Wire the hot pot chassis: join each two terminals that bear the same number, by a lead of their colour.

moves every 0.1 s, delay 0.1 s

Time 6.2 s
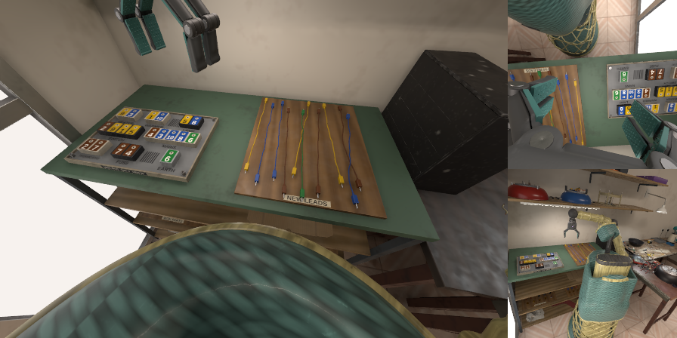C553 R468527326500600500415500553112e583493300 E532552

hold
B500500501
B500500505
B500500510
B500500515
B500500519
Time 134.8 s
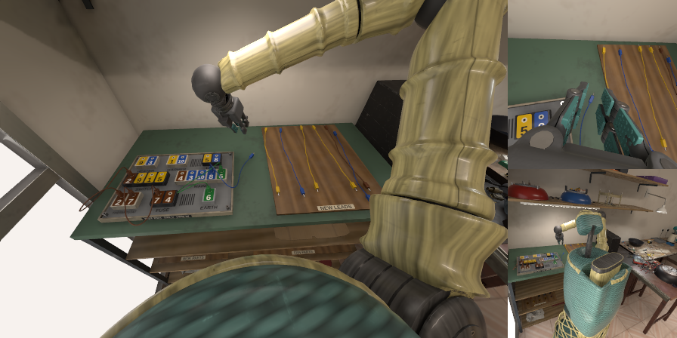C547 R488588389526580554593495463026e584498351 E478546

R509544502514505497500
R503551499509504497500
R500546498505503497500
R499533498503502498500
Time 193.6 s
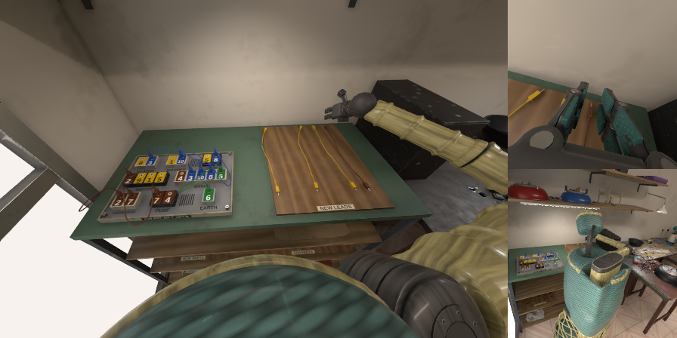C547 R597609444495555583600500506026e669585298 E478546

R498516497506500500500
R496505498
hold
R496498498500500500500
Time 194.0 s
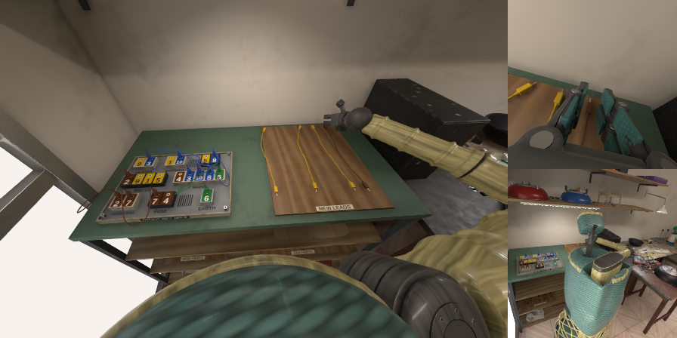C547 R596614443495550586600500506026e668586295 E478546

hold
hold
hold
R499501500
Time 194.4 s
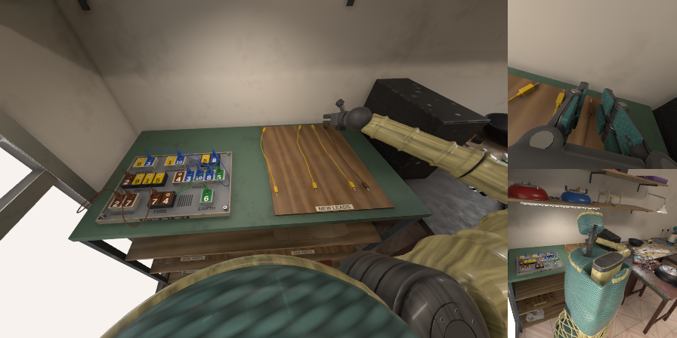C547 R595614442495550586600500506026e668586295 E478546

hold
R501502501
hold
R502502501
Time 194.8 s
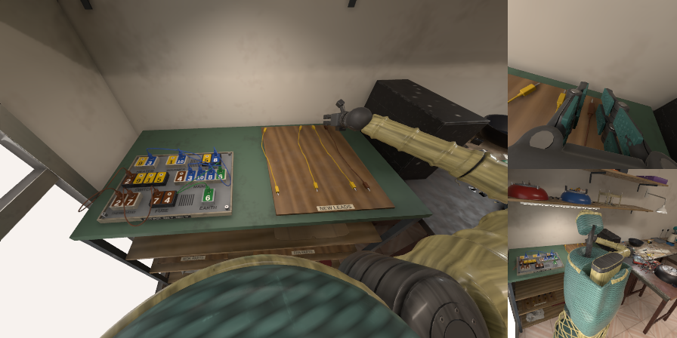C547 R597614443495550586600500506026e670586296 E478546

hold
hold
R502508504500499500496
R503514507500498500500
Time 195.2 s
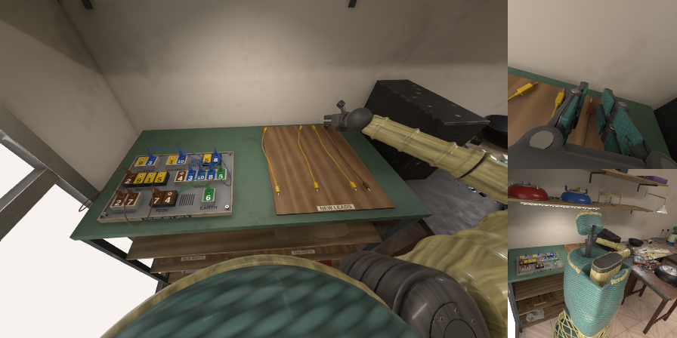C547 R598615444495550586600500506026e670586296 E478546

R503516508501498500500
R502514507501498500500
R501510505
R500506503
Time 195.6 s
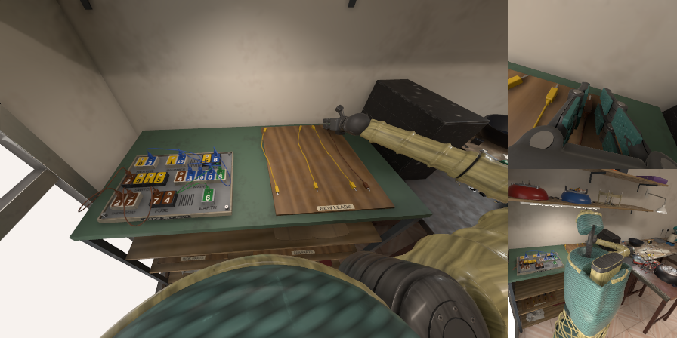C547 R599622447492550586600501509022e669586297 E478546

R499502501
R499502500
hold
hold
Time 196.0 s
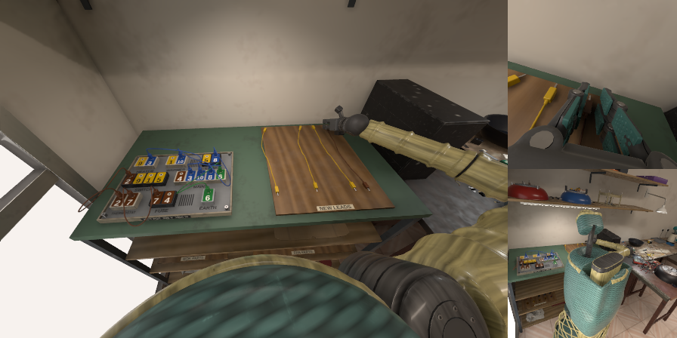C547 R599623448492550586600500509022e669585298 E478546

hold
R501502500500500500478
R502502500
hold
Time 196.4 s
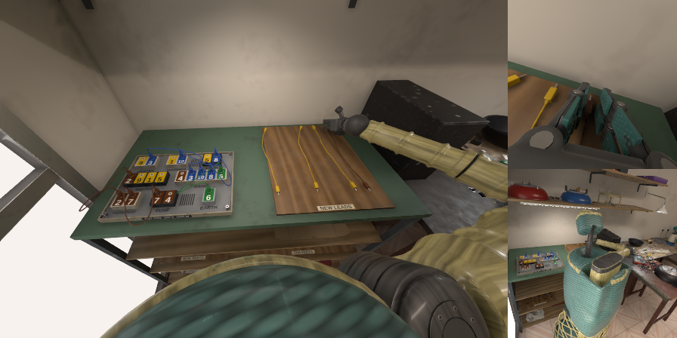C547 R600622448492549587600500509018e670585298 E478546

hold
R501500500
R500492499
R499480497e501498498
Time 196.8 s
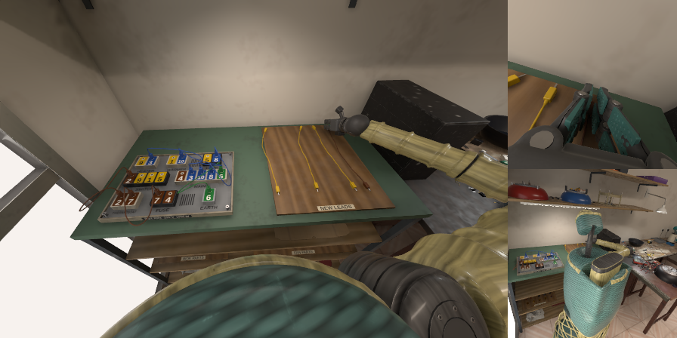C547 R600622448492550586600500509011e670585298 E478546

R496462495e501497498
R492448494501500500500
R484440494504501500500
R478439495506501500500
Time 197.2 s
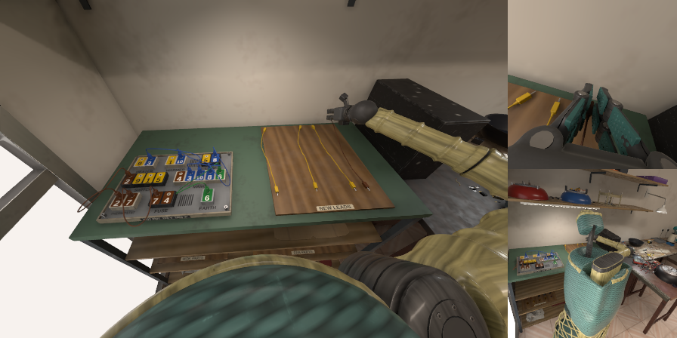C547 R597605446492549587600501509011e668585296 E478546

R472441497508500500500
R470442498509500500500
R469443498509501500500
R470443498508501501500
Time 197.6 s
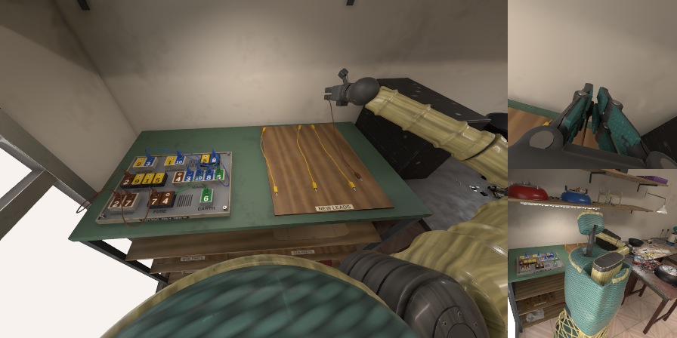C547 R585579444493538592600500508011e665581301 E478546

R471444498508500501500
R472446498509500501500
R470451499508501501500
R466458500506501500500
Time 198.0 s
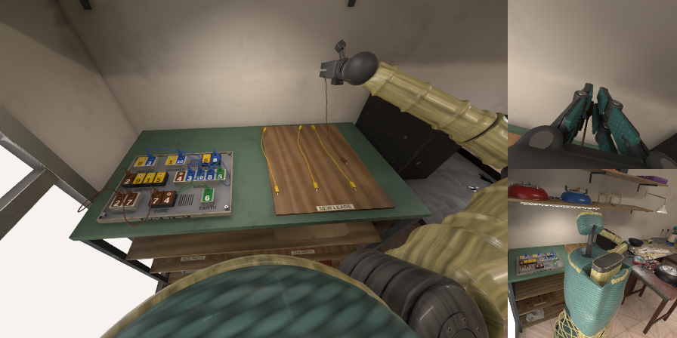C547 R573554444493526596600500507011e663573311 E478546

R457472500504500500500
R449484499503500501500
R440492498e473472535
R435494496
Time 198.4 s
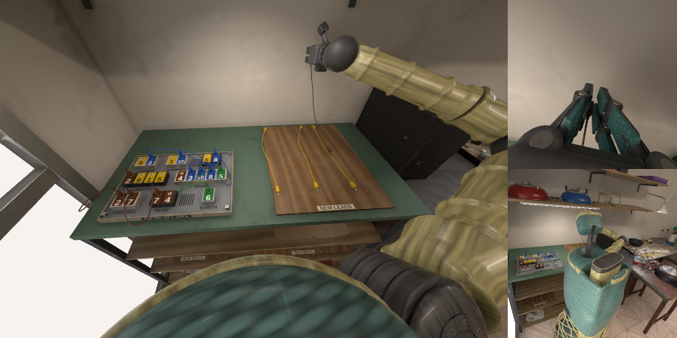C547 R553542444494521598600501506011e656561323 E478546

R433496495
R433495495
R434496496
R436496497
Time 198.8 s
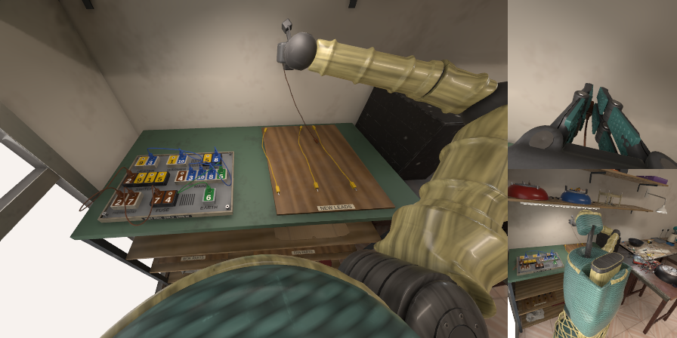C547 R521541442494521598600501506011e636543343 E478546

R435496497
R434495496e447476531
R434495496e445479529
R435496497
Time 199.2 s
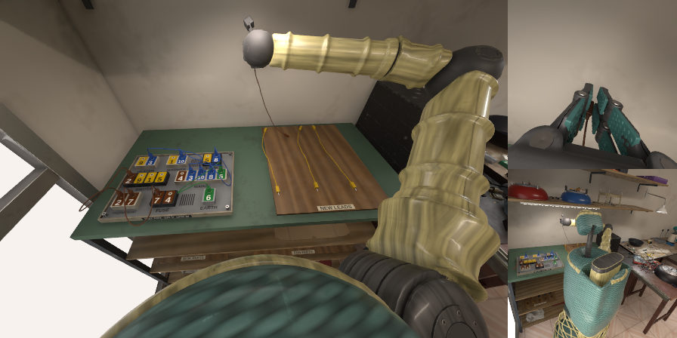C547 R496539441494521598600500506011e619535354 E478546

R435496496
R435496495
R435496496
R436496496
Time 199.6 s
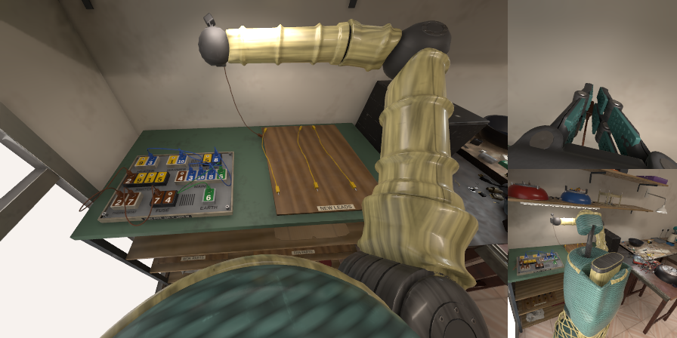C547 R467538440494521598600501506011e592526364 E478546

R440500496498499500500
R448507495495499499500
R465520493487500499500e465504507
R481534491480500499500e480512508
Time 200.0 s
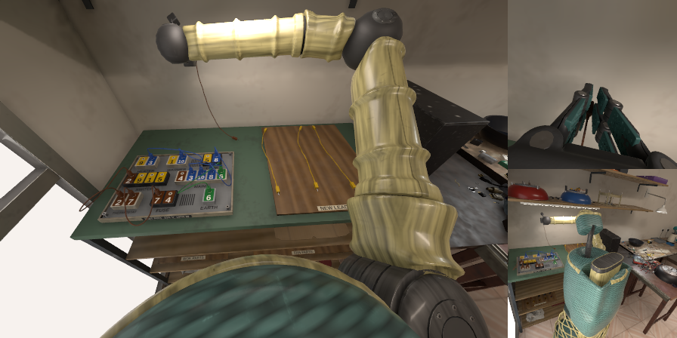C547 R442540439494527596600500507011e567521369 E478546

R493545492474499498500
R500550491471500498500
R501547484471500498500
R502540475471500498500
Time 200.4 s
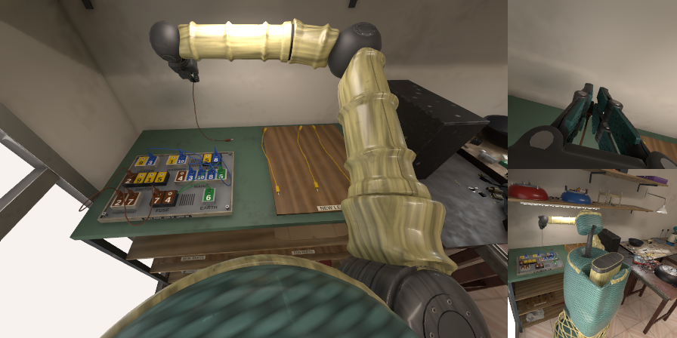C547 R439562433495567574600500507011e561529373 E478546

R503530464471500498500
R503523455471500498500
R503520451471500498500e498514505
R503520450472500498500e498517506
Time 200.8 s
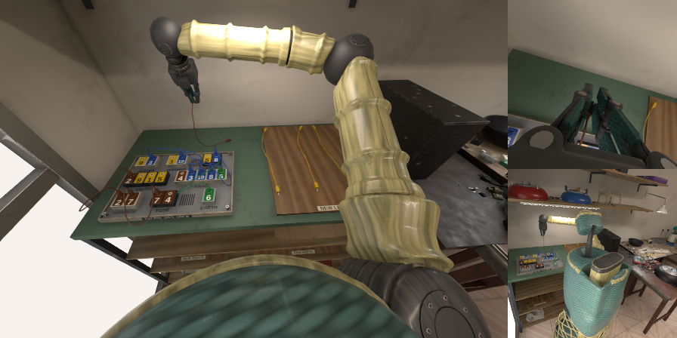C547 R440573417496590544600501507011e560532375 E478546

R503522450472500498500e497520507
R503522450472500498500
R503522449472501497500
R504522448473501497500
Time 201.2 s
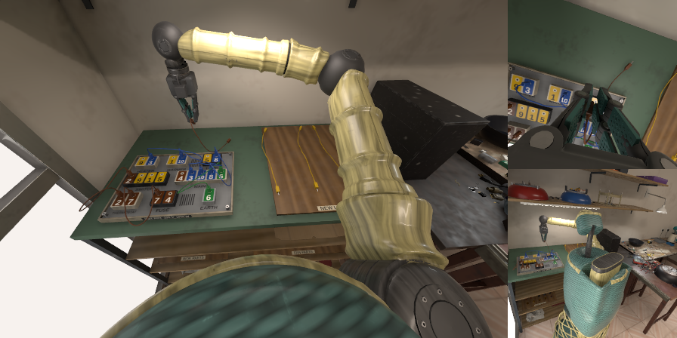C547 R441582395499600504600501507011e560541378 E478546

R503523449474500498500e499529507
R501524450475500498500
R494523459479500498500
R486522469483500499500
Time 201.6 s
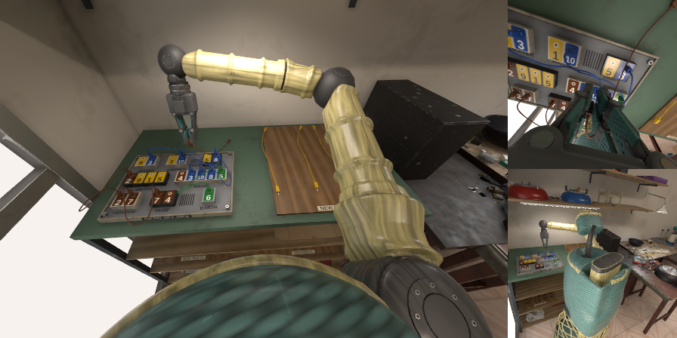C547 R441594371502593464600500507011e558554381 E478546

R478522481488500499500
R474520492492500499500e475518503
R477515496495500500500e478514502
R484508498e486508501
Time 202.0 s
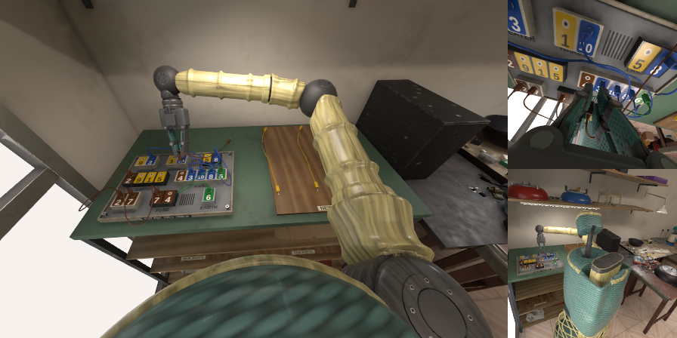C547 R432601366504587452600500507011e550560382 E478546

R493503499499501500500
hold
hold
hold
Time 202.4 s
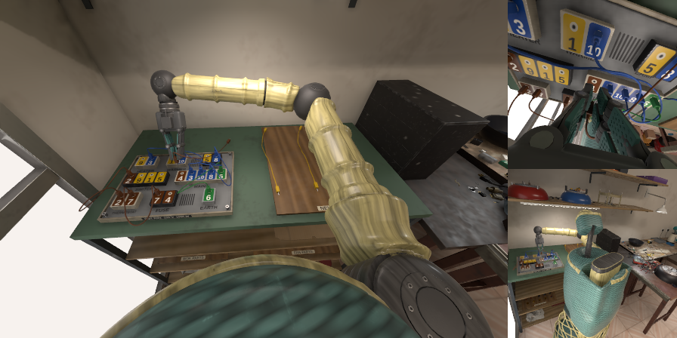C547 R429603366503587450600500506011e546563383 E478546

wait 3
R500499499
R500498499
hold
hold
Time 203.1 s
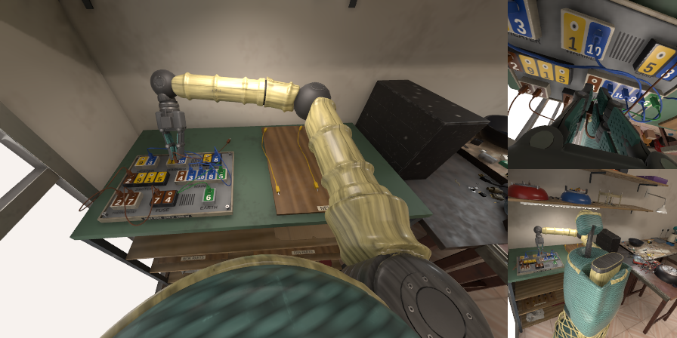C547 R429602366503587450600500506011e546563383 E478546

hold
R500508500
R500516499500499500500
R500521499
R500522500
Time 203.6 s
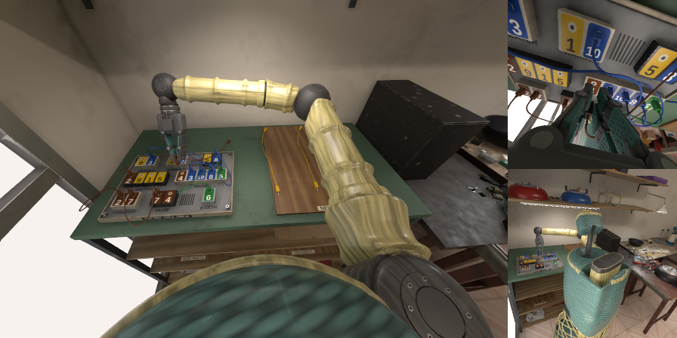C547 R429607366504587450600500507011e546565383 E478546

R500517500501500501500
R500512500
R500508499
R500507500
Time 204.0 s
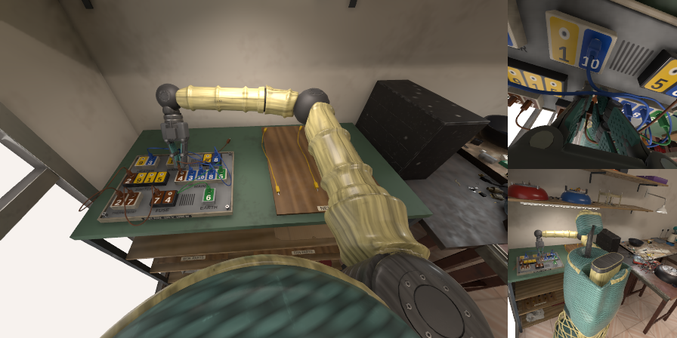C547 R429614366503587451600501507011e547568383 E478546

hold
R500503500
hold
hold
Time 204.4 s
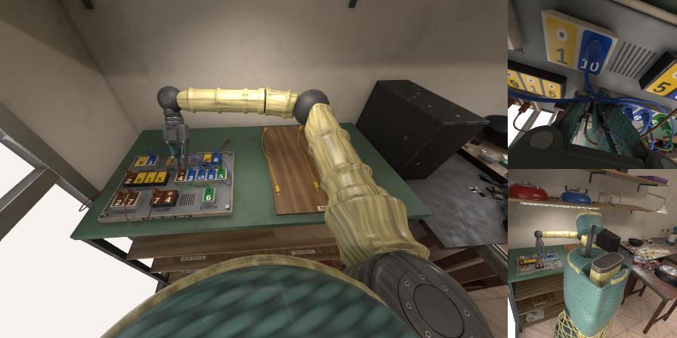C547 R429615366503587450600501507011e547568383 E478546

hold
R500506500e500504500
R500509500e499506501
R500511500502500500500e500506500
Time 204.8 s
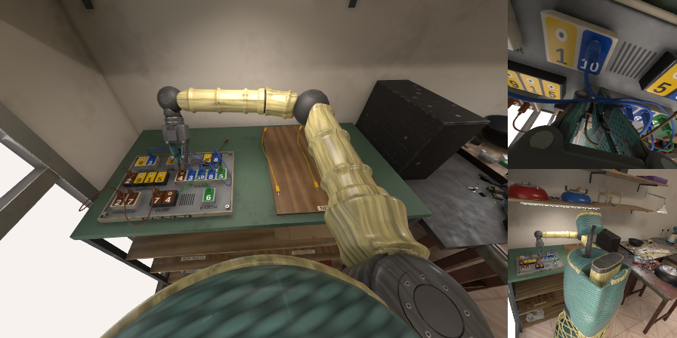C547 R429615366503587450600501507011e547568383 E478546

R500513499
hold
hold
R500504500501500499500
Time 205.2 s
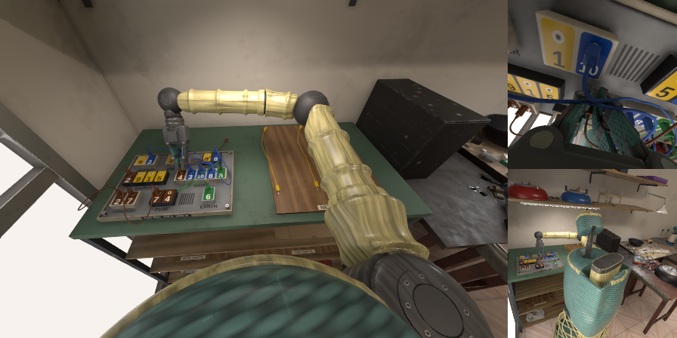C547 R429616366503587450600501507011e547569383 E478546

R500500500
R500499500
hold
R500499500500500500500
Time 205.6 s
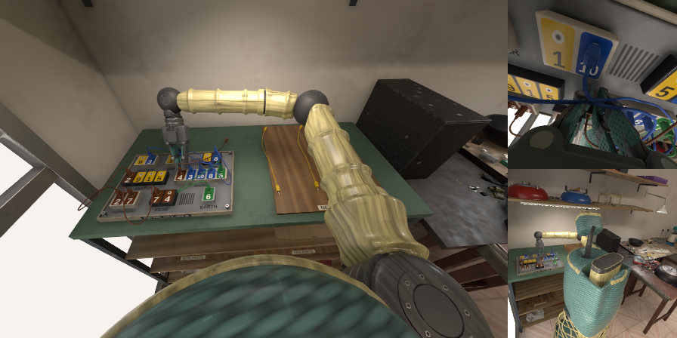C547 R429616366503587451600500507011e547569383 E478546

hold
R500499500500500500511
hold
hold
hold
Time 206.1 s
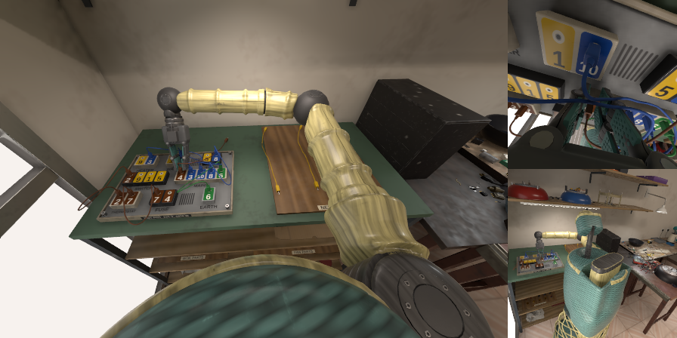C547 R429616366503587451600501507022e547569383 E478546

R500499501
R499491503
R499480506501500500504
R499463510505500500500
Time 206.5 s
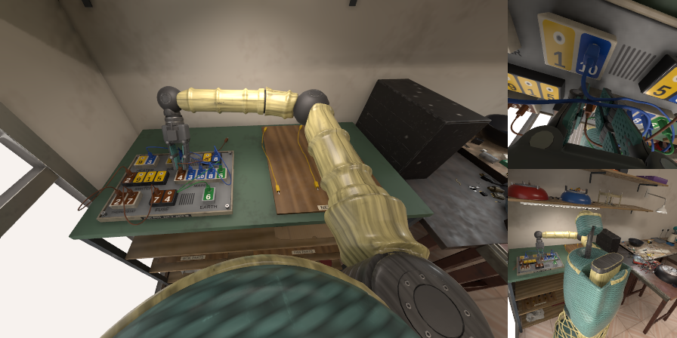C547 R429614366503587451600501507022e547568383 E478546

R499448514511500501500e499465496
R501441515518500501500e502455493
R505445517524501500500e506449490
R514461526527503498500e513454489
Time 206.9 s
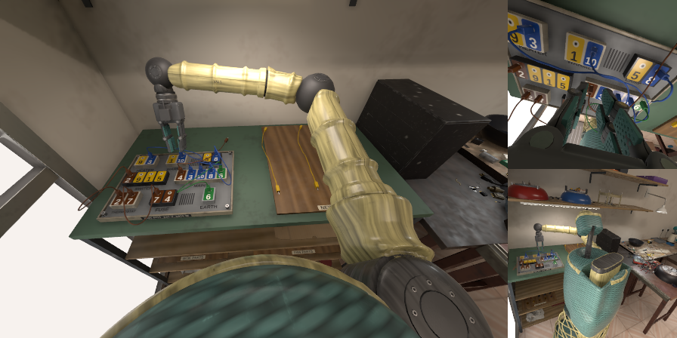C547 R430591373502595470600500507026e548547380 E478546

R523479536528505497500e520464490
R530495545529506497500e525475492
R533503549529507497500
R534507548529507497500
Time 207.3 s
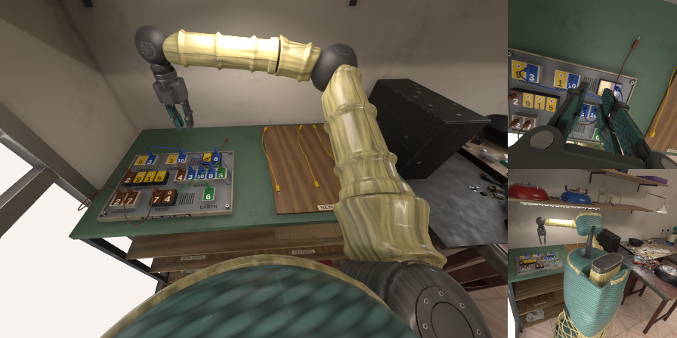C547 R438583387505600507600495499026e555537377 E478546

R534508548530507498500
R534510546530507499500e527497495
R532513543529506500500e523503497
R525525534524505500500e515507500
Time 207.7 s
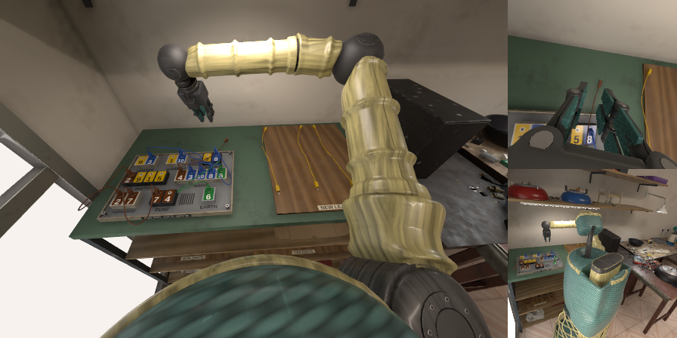C547 R454586408511587548599496486026e567532374 E478546

R517537523519504499500e506514504
R508549511514503498500e496521508
R502554502510502498500
R500544498506501499500
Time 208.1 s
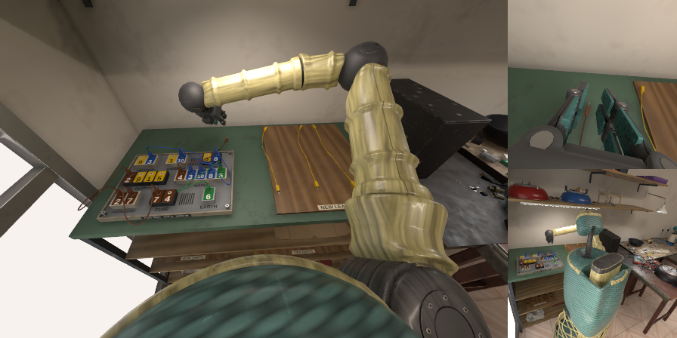C547 R462603419516567572598500478026e569540376 E478546

R499528498503501500500
R500513499
R500504499
hold
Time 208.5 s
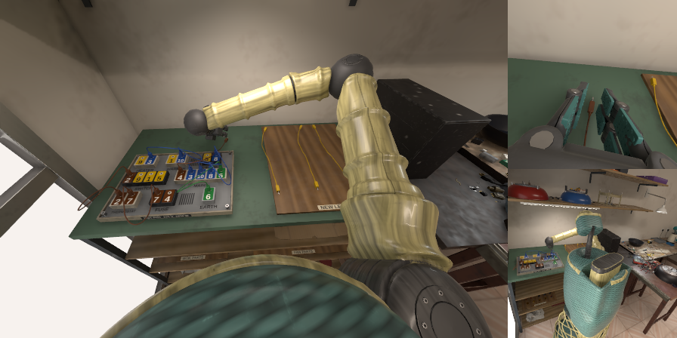C547 R461614419517564575597501477026e567543378 E478546

hold
R500500500
hold
R500502500501500499496
R502508502502500499500
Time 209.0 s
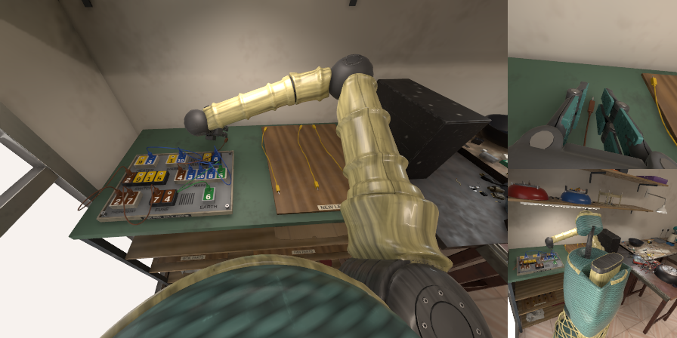C547 R462614419517564575597501477026e567543378 E478546

R505516504503500499500
R506519505503500499500
R505518505503500499500
R503514503
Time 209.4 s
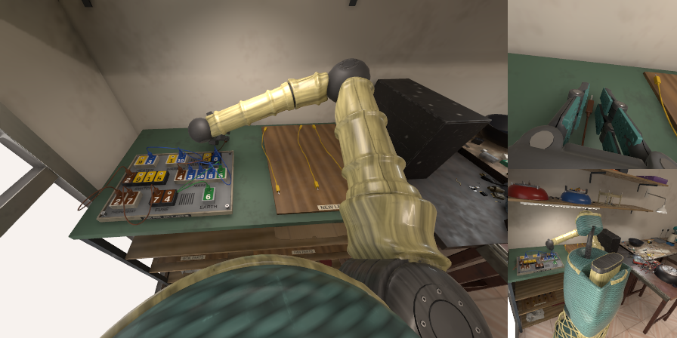C547 R464621421518561577597500477022e566546378 E478546

R502508502
R501503501
hold
hold
R500502501500500500490
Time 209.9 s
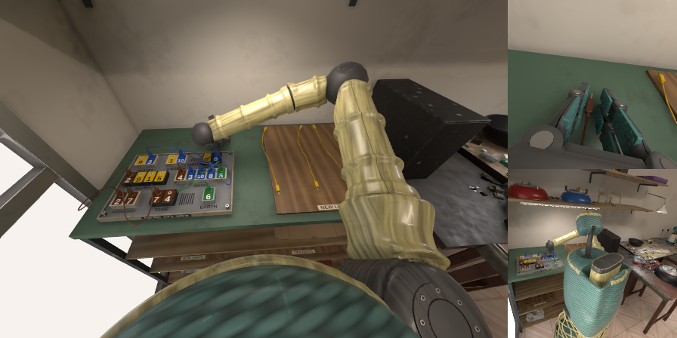C547 R464624422518560578597500477022e566548379 E478546

R500502501500500500490
R501502501500500500490
R500501500500500500488
hold
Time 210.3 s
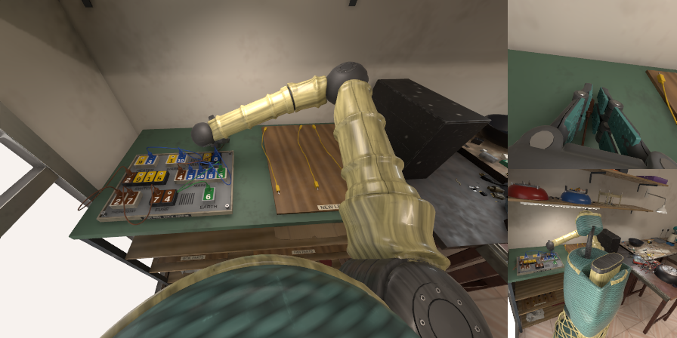C547 R464624422518560578597500477012e566548379 E478546

hold
R500496500498500500500
R499487498496500501500
R497471494492500502500
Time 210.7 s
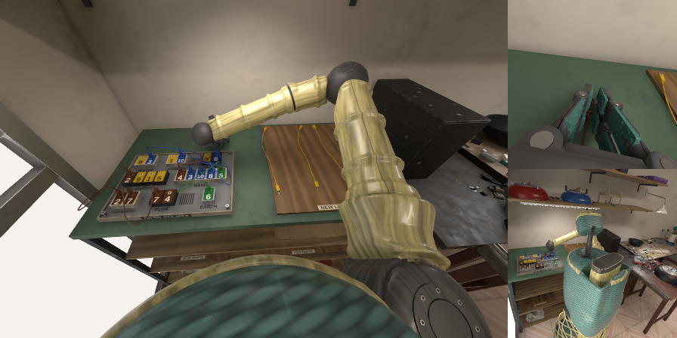C547 R464623422518560578597500477011e567548379 E478546

R496456487486500502500
R495450478483499503500e514480492
R494451469482497503500e514482492
R495454462482496503500e512483492
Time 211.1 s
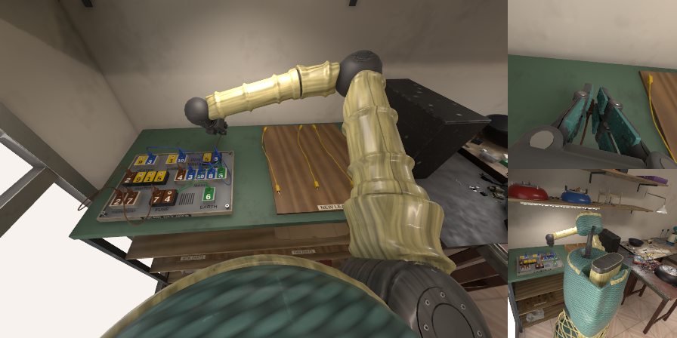C547 R463607416515574565598500478011e572540376 E478546

R495456457482496503500e510485493
R495459455481496502500
R495462455481496502500
R495470453480496502500
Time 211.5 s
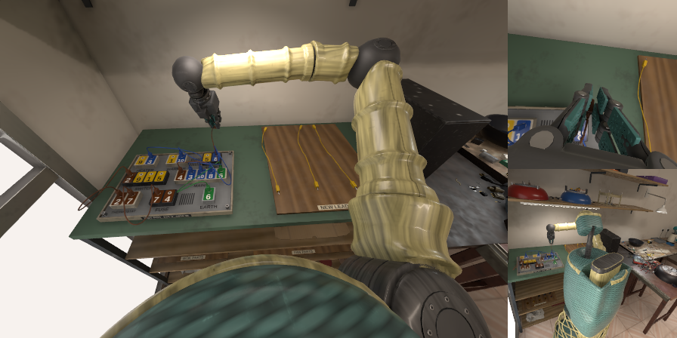C547 R460585395507591541599499486011e577532372 E478546

R494479450479495502500
R493489449477495501500e495505503
R493496447476496500500e492511506
R492500446475496500500e491513507
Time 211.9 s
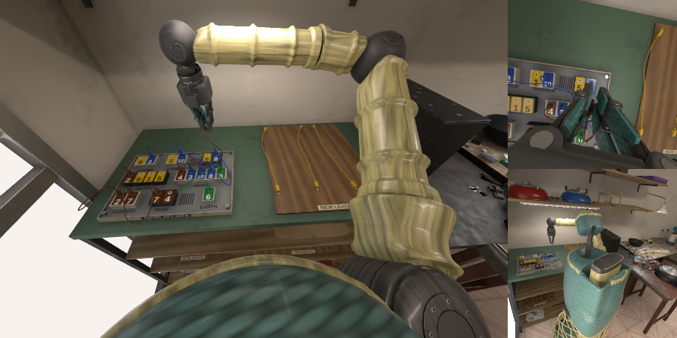C547 R458577373503599511600498493011e575532373 E478546

R492501446475496501500e491515507
R490505448476496501500e490519508
R487509453477496501500e486521509
R480518463478496501500e479526511
